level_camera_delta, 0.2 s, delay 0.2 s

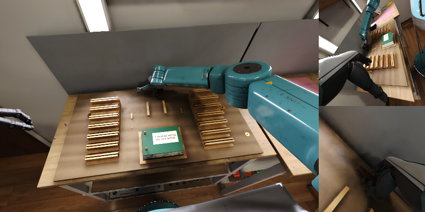R -28 551 516, 0 100 0, -19 0 98, 4, tips 18 33 106, 19 60 108, 6 44 68. L -385 328 153, 0 100 0, -75 0 -66, 96, tips 15 12 123, 21 -106 124, 4 -106 125. Base. Head -12 52. Camera 1383, 0 79 62, 100 0 0

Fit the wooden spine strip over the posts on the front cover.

R494460431500458500496t501507497i501491496m500500496 L500500500 B500500500 E499500
